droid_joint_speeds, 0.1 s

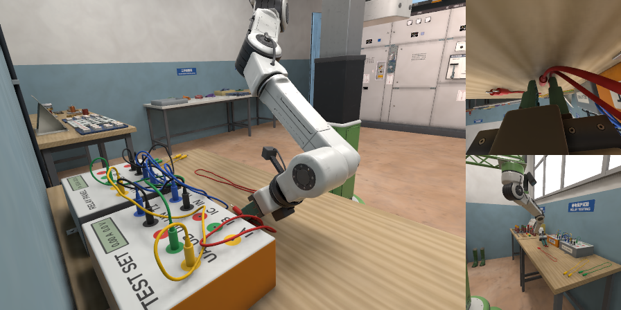R joints -37 68 -123 49 91 -101 -2, 692 321 22, 6 -75 -65, 100 7 0, 20. Torso joints 575. Base. Camera 1010 742 335, -52 -80 -31, -83 56 -6

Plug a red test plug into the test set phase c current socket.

[0.00, 0.00, 0.00, 0.00, 0.00, 0.00, 0.00, 1.00, 0.000, 0.000, 0.000, 0.00]
